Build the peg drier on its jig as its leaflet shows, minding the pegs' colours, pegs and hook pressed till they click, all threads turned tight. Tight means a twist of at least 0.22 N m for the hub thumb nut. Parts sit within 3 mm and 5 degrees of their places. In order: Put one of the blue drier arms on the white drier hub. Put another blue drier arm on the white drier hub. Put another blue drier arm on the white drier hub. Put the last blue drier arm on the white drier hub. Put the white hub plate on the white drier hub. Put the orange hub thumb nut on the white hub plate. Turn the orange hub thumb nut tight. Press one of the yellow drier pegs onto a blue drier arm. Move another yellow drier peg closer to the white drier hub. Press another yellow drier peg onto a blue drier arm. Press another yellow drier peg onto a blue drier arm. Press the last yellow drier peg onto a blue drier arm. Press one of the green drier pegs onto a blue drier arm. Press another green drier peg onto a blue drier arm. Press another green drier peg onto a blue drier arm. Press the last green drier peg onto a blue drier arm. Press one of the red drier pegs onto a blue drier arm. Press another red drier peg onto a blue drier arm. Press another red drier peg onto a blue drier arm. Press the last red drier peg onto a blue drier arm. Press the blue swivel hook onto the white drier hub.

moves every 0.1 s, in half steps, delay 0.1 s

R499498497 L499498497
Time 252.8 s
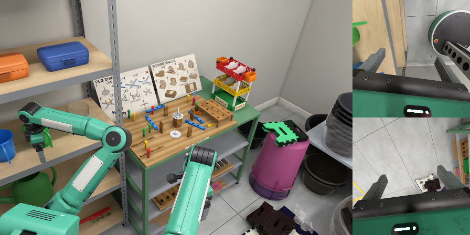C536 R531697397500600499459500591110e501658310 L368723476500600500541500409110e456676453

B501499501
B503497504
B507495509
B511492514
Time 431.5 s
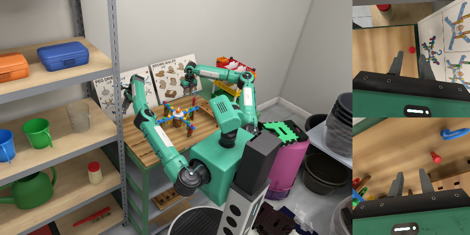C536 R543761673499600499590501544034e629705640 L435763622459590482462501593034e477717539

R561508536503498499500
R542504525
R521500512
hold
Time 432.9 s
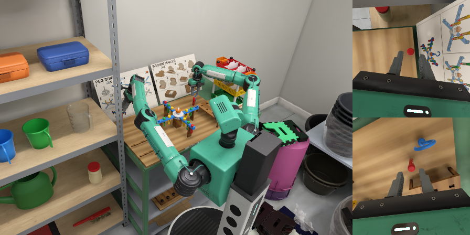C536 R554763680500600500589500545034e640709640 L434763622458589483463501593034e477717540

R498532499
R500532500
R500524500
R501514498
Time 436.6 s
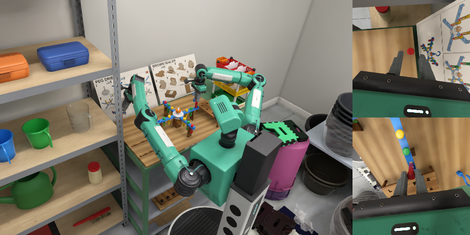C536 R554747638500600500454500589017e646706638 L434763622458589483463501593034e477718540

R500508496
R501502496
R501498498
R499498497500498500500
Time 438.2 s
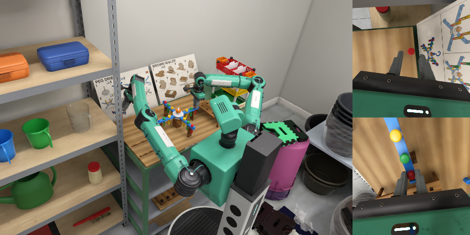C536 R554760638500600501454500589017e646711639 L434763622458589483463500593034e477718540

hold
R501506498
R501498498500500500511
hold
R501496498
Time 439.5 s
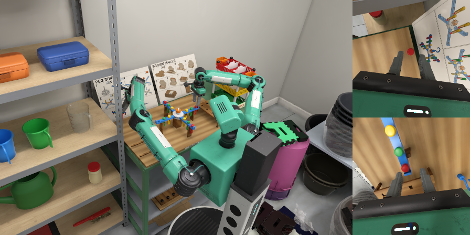C536 R554754643500600500452501588038e646710639 L434763621455589491480500598034e470714533

R507510604502492501500 L501498496501510498500
R507510605502492501500
R507508605502492501500 L500498496500500500500
R507508604503492499500
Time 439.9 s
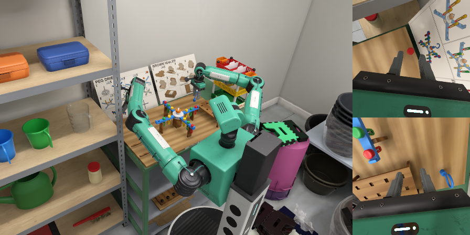C536 R555756665500600499447501585038e645712640 L434763621455589495489500599034e467713530

R508510602503492499500e462500509
R507510599502492501500
R506506579502492501500
R504504555
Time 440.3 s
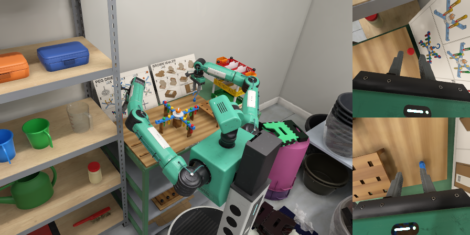C536 R557759688500600499442501582038e638713642 L434763621455589495488500599034e467712530

R501500526
hold
hold
hold
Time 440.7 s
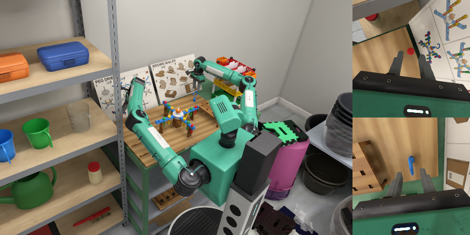C536 R557760696500600500441500580038e635713643 L434763621455589495488500599034e467712530

hold
hold
L501498498
L498498499
hold
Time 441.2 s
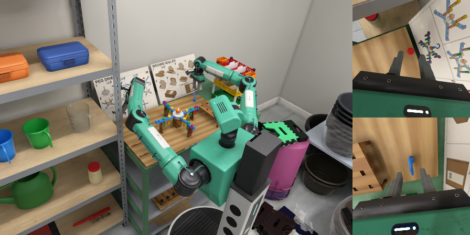C536 R557760695500600500441500580038e635713643 L434763621455589495488500599034e467712530

hold
hold
L498504495499488502500
L496508494499476504500
R501498498 L497512497500470504500
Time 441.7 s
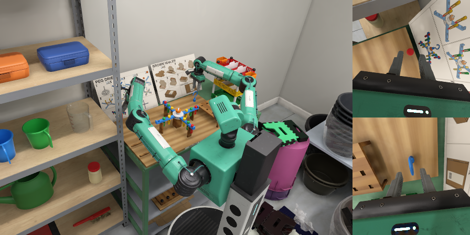C536 R557760695500600500441500580038e635713643 L434763621455589493485500599034e468713531

L496510494500470504500
L494510493498470506500
L494510493498472506500
L496514494499484502500
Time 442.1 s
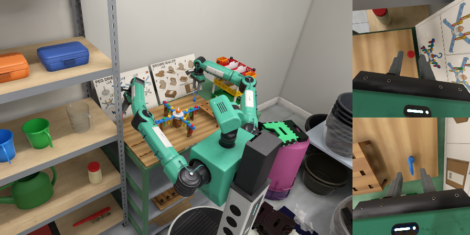C536 R557760695500600500441500580038e635713643 L432766621455587482463500593034e475718538

L493516491
L492514488
L493508491
hold
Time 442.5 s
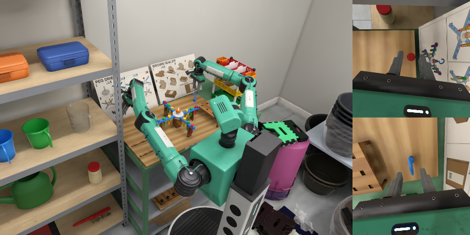C536 R557760695500600500441500580038e635713643 L431769620455587478457500590034e477722541

L501500496
hold
L500498494500500500466
hold
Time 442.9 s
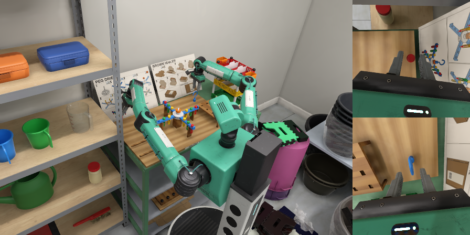C536 R557760696500600500441500580038e635713643 L431770620455587478457500590034e477722541

hold
hold
L502496494
L503492493
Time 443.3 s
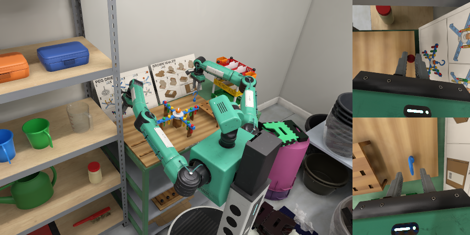C536 R557760696500600500441500580038e635713643 L431770620455587478457501590017e477722541

L505492487
L508494479
L510486480
L510470485
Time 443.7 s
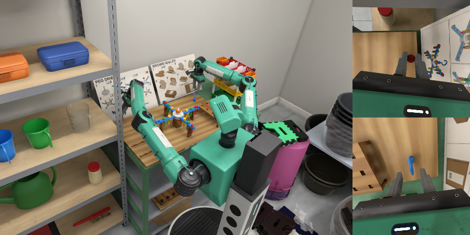C536 R557760695500600500441500580038e635713643 L432768618455587478457500590017e473718537

L523458485
L544458481
L565460471502502501500e487450473
L580462464e486450469
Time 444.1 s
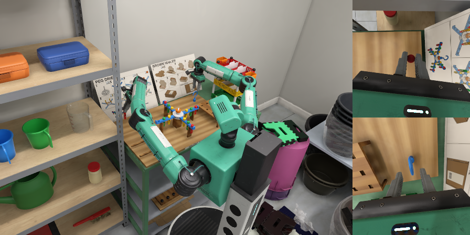C536 R557760696500600500441500580038e635713643 L439761615455586478457500590017e471713534

L587460463501502498500e491458473
L591462464499502497500e500462478
L591460464499502497500e511452483
L592460462e521444485
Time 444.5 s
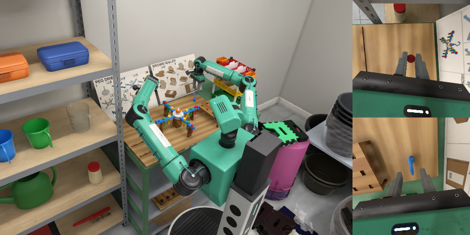C536 R557760695500600500441500580038e635713643 L457753608454586480459500591017e468701526

L592460461e530438484
L590460462501502498500e535440486
L589460464e535448488
L589462464498502499500e543446489
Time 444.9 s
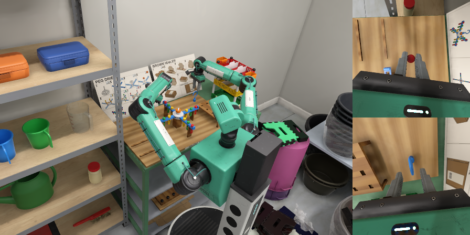C536 R558760695500600500441500580038e635713643 L476744600454586481461499592017e474687521

L577472467498502499500e542454492
L559484475
L536504484
L518522492501500498500
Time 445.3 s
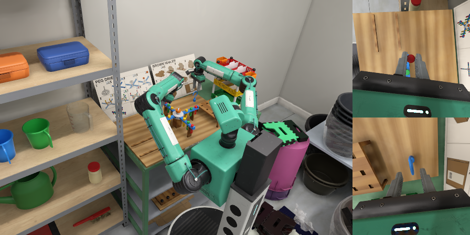C536 R558760695500600500441500580038e634713643 L491739594453586481462500592017e481678518

L508524497
hold
L501500496
hold
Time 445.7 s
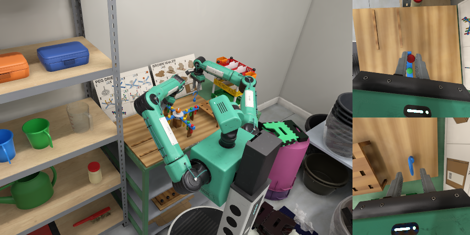C536 R557760696500600500441500580038e634713643 L492743594454587481462500592017e481679519

hold
L496502494
L493508491
L496512494
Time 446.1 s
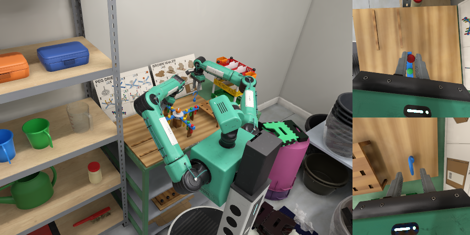C536 R557760696500600500441500580038e634713643 L492744593454587481462500592017e480679519

L499516497
L501518498
L501518496
L500512496
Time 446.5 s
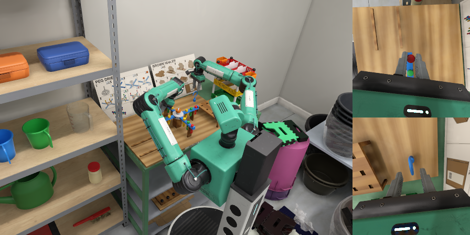C536 R557760696500600500441500580038e634713643 L492747593454587481462500592017e479680519

hold
hold
hold
L501520498
L501542498
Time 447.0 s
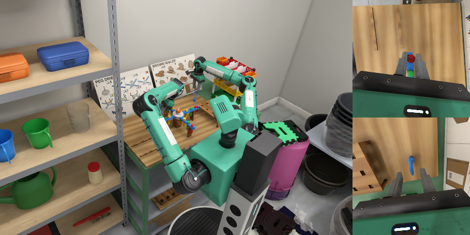C536 R557760695500600500441500580038e634713643 L492749593454587481462500592017e479681519

L499548497
L499542497e499516515
L501536496
L501530496
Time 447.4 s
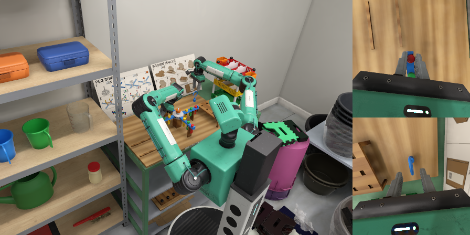C536 R557760696500600500441500580038e634713643 L492758593454587481462500592018e478684522

L499520497
hold
hold
hold
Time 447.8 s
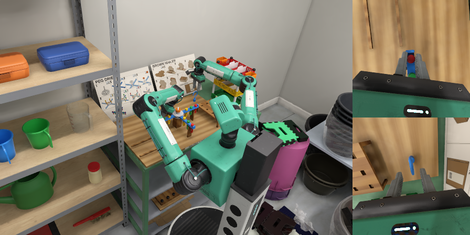C536 R558760695500600500441500580038e634713643 L492760593453586481462499592017e478685523

R498508499500496500500 L498506495
R496520499500494500500 L498498495
R498544499
R499562497
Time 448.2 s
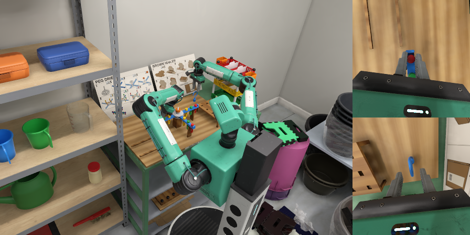C536 R557762696500600500439500579038e634714643 L492760593453586481462500592017e478685522

R501574496 L498498495500500500500
R501572498
R499554497
R500530496e495506502
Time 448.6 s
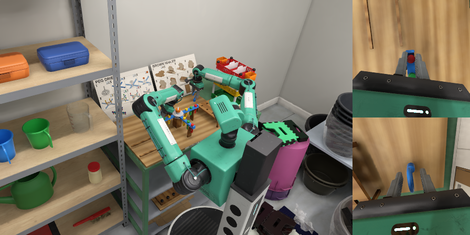C536 R557778696500600500438500579038e636720644 L492760593454586481462500592017e478685522

R500514496
R499508497
L497498497
R501500498
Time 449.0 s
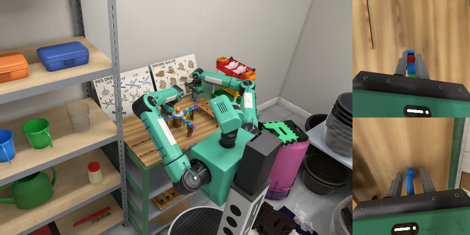C536 R557783696500600500438500579038e636721644 L492760593454587481462500592017e478685522

hold
R500498496500500500462 L498498495500500500511
hold
hold
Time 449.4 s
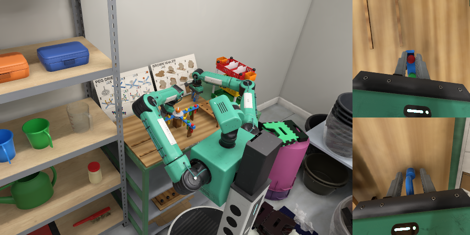C536 R557783696500600500438500579033e636721644 L492760593454587481462500593028e478685522

hold
R501492498 L501494498502500501508
R499474497 L501478496503500499500
R498454495 L501462492501500496500
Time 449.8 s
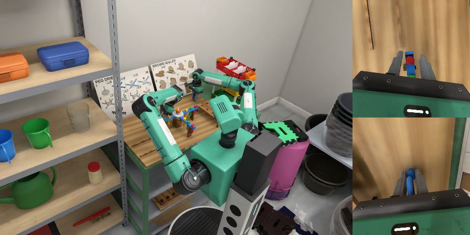C536 R557783695500600500438500579019e636721644 L492760593454586481462500593036e477685522

R494444483 L502464479504500491500
R489448468 L502476467506500485500
R477454442 L503490452509500478500
R468460421 L505496442512500470500
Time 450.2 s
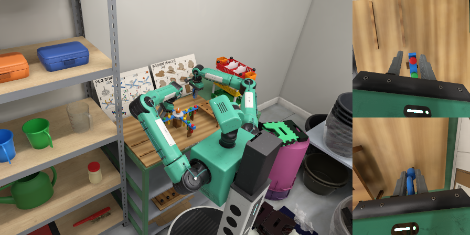C536 R556773692500600500438500579019e636718644 L492753589459590483462500592036e474682516

R462460410e493476495 L506498436514500469500
R461458408500502500500 L506498436515500467500
R462458408 L507498438513502466500e439520419
R462460408 L508498441512502470500
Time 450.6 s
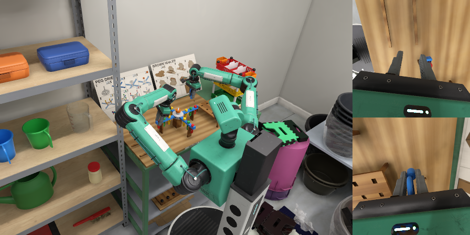C536 R548765675500600501439500579019e636713642 L493753577480598493462499593036e459684499

R462460408 L507498453509500476500
R463460406498502499500e472470494 L504498467506500483500
R462460408e469466492 L500498483504500491500
R462460408e464468493 L501498492
